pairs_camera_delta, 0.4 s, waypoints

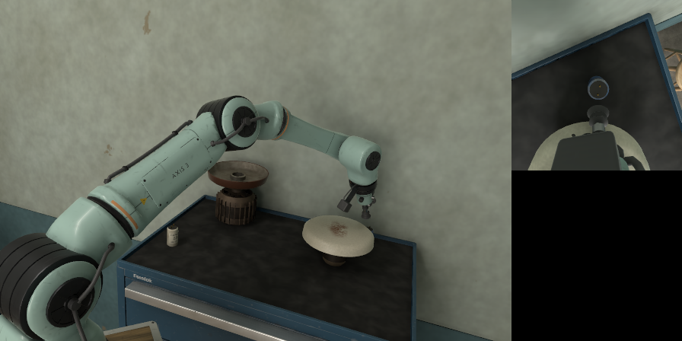R 298 123 1118, 21 80 55, 86 12 -50, 40. Camera 567, 8 -94 -34

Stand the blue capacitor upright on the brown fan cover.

position x=+2 y=+1 z=-1 rotation rx=-0.2 ry=+0.0 rz=-0.3
